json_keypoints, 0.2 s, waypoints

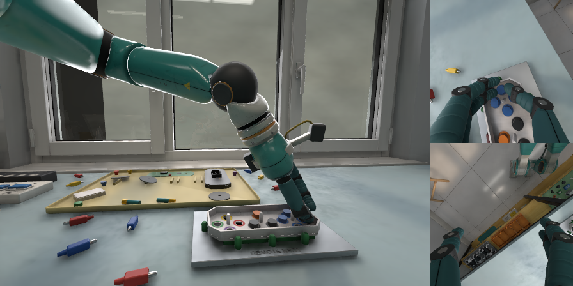R 347 -270 237, 0 0 -100, 0 100 0, 126, tips 0 -75 146, 12 74 147, -12 74 147. L 479 83 39, 36 -40 -84, -91 -34 -23, 8, tips 0 13 145, 12 -11 146, -12 -13 146. Base. Head 34 6. Camera 163 52 181, 82 56 -10, 56 -83 0
{"right": {"points": [346.4, -269.6, 357.2, 346.7, -342.8, 237.2, 346.7, -196.7, 237.1], "thumb": [0.0, -74.9, 145.6], "index": [11.5, 73.6, 146.7], "middle": [-11.5, 73.6, 146.7]}, "left": {"points": [435.9, 131.1, 140.7, 466.3, 78.7, 36.2, 491.7, 88.1, 42.6], "thumb": [0.0, 12.9, 145.4], "index": [11.5, -10.6, 145.8], "middle": [-11.5, -13.3, 146.4]}, "base": [0.0, 0.0, 0.000], "head": [0.598, 0.100]}

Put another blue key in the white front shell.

{"right": {"points": [346.4, -269.7, 356.9, 346.7, -342.8, 236.9, 346.6, -196.7, 236.8]}, "left": {"points": [436.0, 131.2, 140.5, 466.2, 78.6, 36.0, 492.1, 88.1, 42.5], "thumb": [0.0, 13.9, 145.4], "index": [11.5, -11.6, 145.8], "middle": [-11.5, -14.3, 146.4]}, "base": [-0.1, 0.0, 0.000]}
